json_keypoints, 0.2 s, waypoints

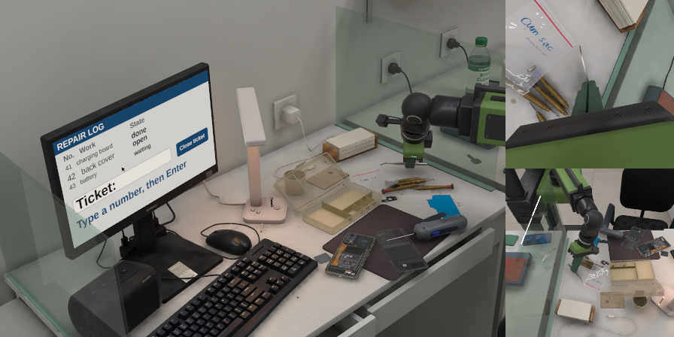R 181 -567 29, -39 -36 -85, -64 -56 53, 1. Camera 1571 524 1010, -54 -68 -49, -76 65 -5
{"arm": {"points": [227.8, -524.7, 130.9, 188.1, -561.3, 23.2, 174.5, -573.3, 34.5]}}

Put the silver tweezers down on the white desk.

{"arm": {"points": [228.2, -524.1, 122.7, 188.8, -560.8, 14.9, 174.1, -573.7, 27.1]}}
